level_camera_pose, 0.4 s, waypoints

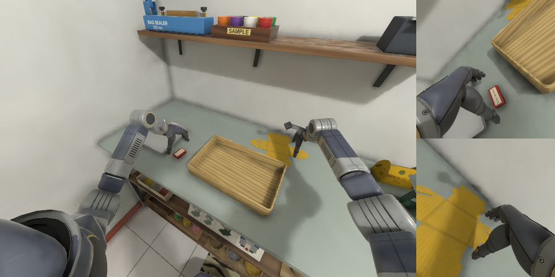R 435 539 544, 0 100 0, 38 0 92, 94, tips 15 -7 124, 21 101 126, 4 101 125, -12 102 122, -28 101 104. L -143 508 525, 0 100 0, -64 0 -77, 96, tips 15 12 123, 21 -106 124, 4 -106 125, -13 -107 122, -28 -104 102. Base. Camera 1372, 0 66 75, 100 0 0
R609635386500600500538500592094t500500500i500500500m500500500r500500500l500500500 L464627381500600500436500423096t500500500i500500500m500500500r500500500l500500500 B500500500

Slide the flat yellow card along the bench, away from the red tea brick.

R609635386500600500538500592084t500507500i500494500m500492500r500492500l501496502
